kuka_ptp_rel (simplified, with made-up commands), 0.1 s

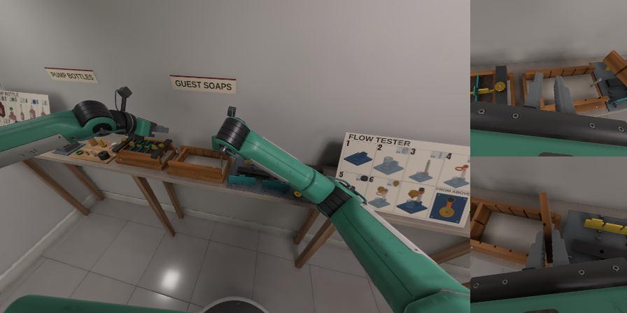R joints 64 6 -59 104 -154 99 55, 630 79 979, 68 17 -71, 24 -97 0, 11. L joints 109 74 -103 117 -106 40 28, 637 323 1043, 75 -35 -57, -42 -91 0, 18. Torso joints 551. Base. Camera 140 9 1351, 76 6 -65, 8 -100 0

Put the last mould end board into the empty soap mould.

R: PTP_REL {A1 1.69, A2 -1.65, A3 -2.80, A4 -2.62, A5 -0.25, A6 0.59, A7 5.17}
R: GRIP(0.0)
L: PTP_REL {A1 -0.05, A2 -0.01, A3 -0.03, A4 0.04, A5 -0.13, A6 -0.03, A7 0.10}
